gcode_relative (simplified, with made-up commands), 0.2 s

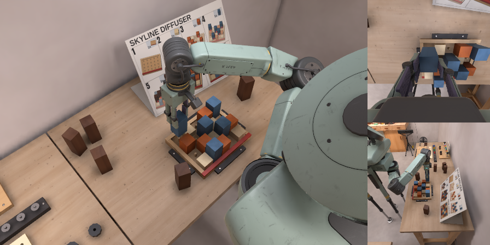R 578 -8 1019, 0 0 -100, 8 -100 0, 39. Base. Camera 134 318 1749, 46 -36 -81, -62 -79 0

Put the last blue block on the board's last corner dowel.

G91 G1 X0.0 Y0.0 Z-10.7 A0.0 B0.0 C0.0 S29.9
